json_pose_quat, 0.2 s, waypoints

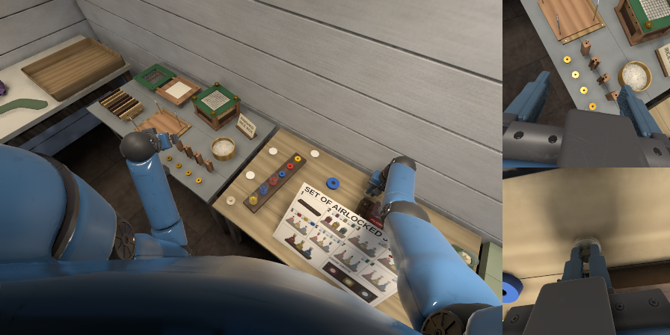R 591 -423 30, 0 0 -100, -37 -93 0, 13. L 448 427 317, 58 33 -74, 50 -87 0, 94. Base. Camera 96 16 887, 49 12 -86, 24 -97 0
{"right": {"position": [0.591, -0.423, 0.030], "rotation": [0.002, -0.982, 0.187, 0.002], "gripper": 0.013}, "left": {"position": [0.448, 0.427, 0.317], "rotation": [0.092, -0.902, -0.240, -0.346], "gripper": 0.094}, "base": [0.000, 0.000, 0.000]}

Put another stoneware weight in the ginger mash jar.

{"right": {"position": [0.592, -0.423, 0.038], "gripper": 0.009}, "left": {"position": [0.447, 0.427, 0.317]}}
